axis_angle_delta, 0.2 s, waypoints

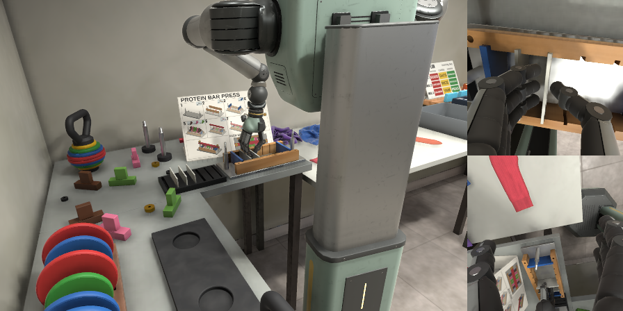R 453 -306 261, 1 0 -100, -100 -2 -1, 126, tips 0 -75 145, 23 74 147, 0 74 147, -23 74 147. L 473 74 65, 0 12 -99, 18 -98 -12, 12, tips 0 16 145, 23 -14 147, 0 -14 147, -23 -14 147. Base. Camera -644 432 548, 89 -22 -39, -26 -96 -4

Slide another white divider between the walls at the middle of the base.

right position: 0.0 0.0 0.0; rotation: -0.48 0.87 -0.02 0.1; index: 0.0 0.0 0.0; middle: 0.0 0.0 0.0
left position: 0.0 0.0 0.0; gripper: 1.2; thumb: 0.0 -0.1 0.0; index: 0.0 0.0 0.0; middle: 0.0 0.0 0.0; ring: 0.0 0.0 0.0
base: 0.0 0.0 0.0
